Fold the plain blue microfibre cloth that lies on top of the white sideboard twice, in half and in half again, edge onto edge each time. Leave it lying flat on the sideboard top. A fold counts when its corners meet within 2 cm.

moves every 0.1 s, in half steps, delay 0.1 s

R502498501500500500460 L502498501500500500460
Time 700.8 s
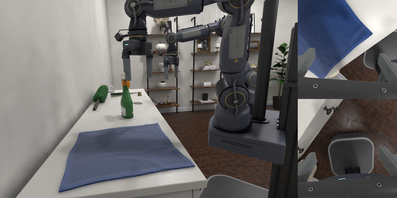C512 R534526515500600500560500580110e611454511 L491514406500600500559500580110e569452395

R498502482500504500460 L510504489500504500460
R489508454499510502460 L521512471500510500460
R481512423499514502500 L532520452500514500500
R475516406499518502500 L538524441500518500460
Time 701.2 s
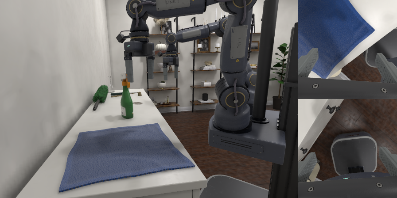C512 R532527509500600500563500577110e610454509 L494516403500600500563500578093e571452395

R473516399499520502500 L540526436500520500460
R472518396499522502500 L541528434500522500460
R472518396499522502460 L540528436499522502473
R472518394497522501460 L542526437499522502500
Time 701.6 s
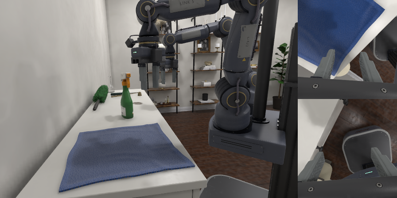C512 R525531485499600500575501566067e602458497 L503523388500600500575500566030e580451394

R472518394497520501463 L543526435500520500500
R472518394499520502500 L543526433500520500500
R474518397499520502500 L542528437498522499500
R473516399499522504500 L542528437498522499500
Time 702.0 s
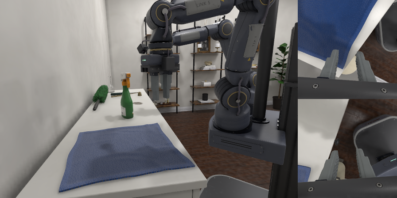C512 R520535463499600500584501554030e595464484 L511529375500600500584500554030e585451395

R472518396499522504500 L540532436500522500500
R471518398499520502500 L539534440500520500500
R473524399497520501500 L537542445500522500500
R472530401497520501500 L533552450497522501500
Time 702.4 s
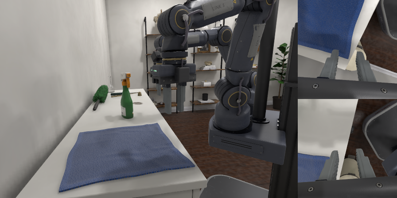C512 R513539441497600500591503540030e588474471 L519537362500600501592500540030e585451395

R475540410499520502500 L528558459497520501500
R479546422499518502500 L522556468500518500500
R484546439499516504500 L515548476500516500500
R488538451497512503500 L513540481498512499500
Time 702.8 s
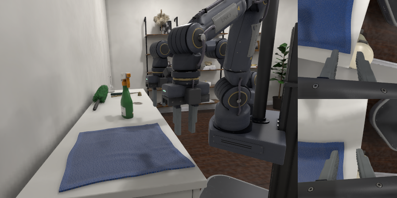C512 R509549425496600500596504528030e581489461 L524548354500600501596500527030e579451395

R493526468497508501500 L510526489498508499500
L506510494
hold
hold
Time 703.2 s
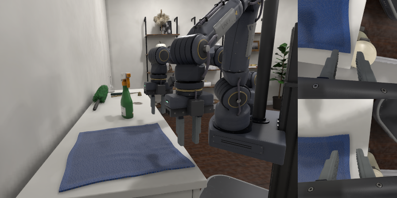C512 R508552420496600499597504524030e579494459 L525552353500600500597500524030e576451395

hold
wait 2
R504496501 L503496503
hold
R504498501
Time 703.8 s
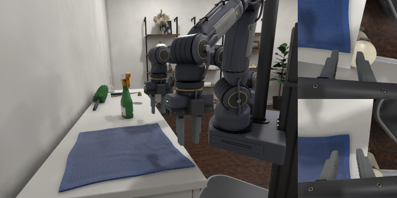C512 R508552420496600499597504524030e579494459 L525552353500600500597500524030e576451395

hold
hold
R501502498 L501502503
R500516483 L495518507502498501500
R498532471501498503500 L492534510
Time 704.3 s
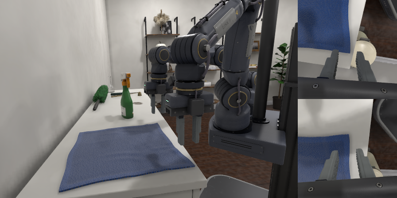C512 R508552420496600499597504524030e579496458 L525552353500600500597500524030e575451395

R498544471501496503500 L495544509500496500500
R498546482 L498542506
R500538494 L501532503499498502500
R502526501 L502520501
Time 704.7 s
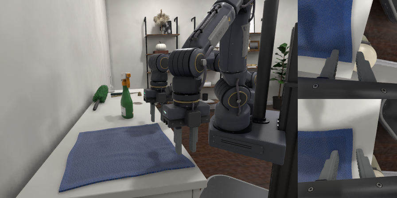C512 R507560415495600499596505526030e578501456 L523560354500600500597500526030e568452396

R504514501 L504512501
R502508501 L502506501
R502506501 L502504501
R501504503 L502502501
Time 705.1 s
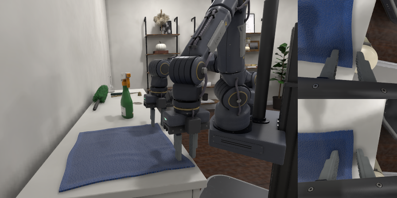C512 R507565415495600499596505526030e577502455 L523564354500600500596500526030e565453396

hold
R502500501
hold
hold
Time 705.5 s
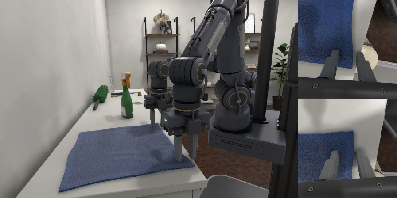C512 R507565415495600499596505526030e577502455 L523564355500600500596500526030e564453396

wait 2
R504502501 L502500501
R504504501 L502504501
R502506501 L502504501
R502506501500498500500 L502504501
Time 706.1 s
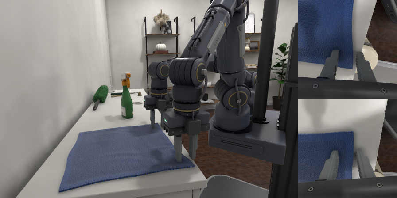C512 R507566415495600499596505526030e577502455 L523565354500600500597500526030e564453396

hold
hold
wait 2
L501500503
R502506501 L501502503
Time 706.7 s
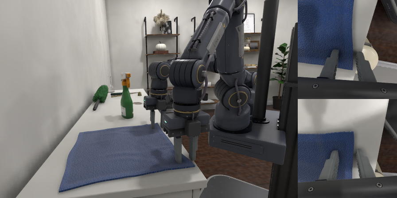C512 R507566415494600499596506527030e577502455 L523565354500600500596500526030e563453396

L502504501
L502504501
hold
hold
R503506503500500500490 L502502501500500500470
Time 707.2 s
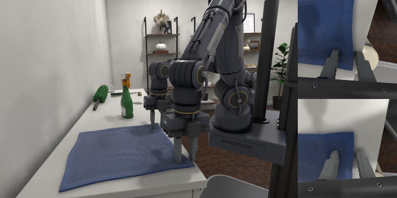C512 R507566415494600499596506527030e577502455 L523566355499600500596501526030e562453396

R503506503500500500490
R504506501501500498490
hold
R503506503501500498490
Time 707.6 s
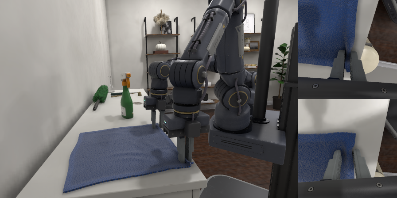C512 R506566415494600499596506527020e578502455 L523566354499600500597501526005e563453396

R505506504501500498490
R505506504501500498494
R505506504501500498495
hold
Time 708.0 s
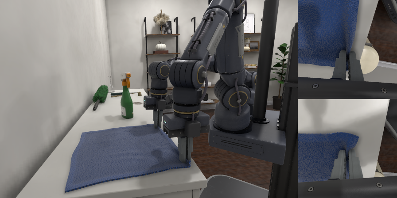C512 R506566415494600499596506527005e577502455 L523566354499600500597501526004e563453396

hold
hold
R504508501501500498490
hold
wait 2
